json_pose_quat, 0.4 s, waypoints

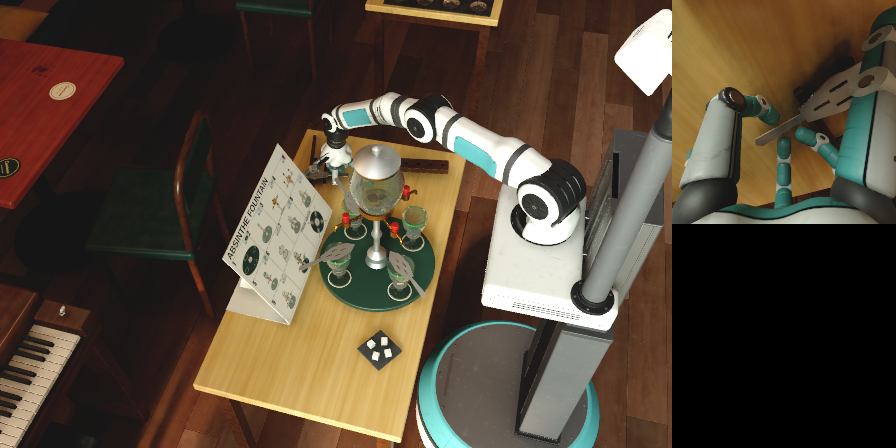R 680 -350 11, 5 1 -100, 21 -98 0, 28, tips 0 -22 133, 112 -36 130, 13 18 132, -13 18 132, -113 -36 129. Base. Camera 204 1054 1609, 21 -59 -78, -96 -27 -5
{"arm": {"position": [0.680, -0.350, 0.011], "rotation": [0.004, -0.994, -0.104, -0.025], "gripper": 0.028, "thumb": [0.000, -0.022, 0.133], "index": [0.112, -0.036, 0.130], "middle": [0.013, 0.018, 0.132], "ring": [-0.013, 0.018, 0.132], "little": [-0.113, -0.036, 0.129]}, "base": [0.000, 0.000, 0.000]}

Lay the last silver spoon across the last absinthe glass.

{"arm": {"position": [0.680, -0.349, 0.011], "gripper": 0.019, "thumb": [0.000, -0.017, 0.133], "middle": [0.010, 0.014, 0.133], "ring": [-0.011, 0.014, 0.133], "little": [-0.112, -0.036, 0.129]}}
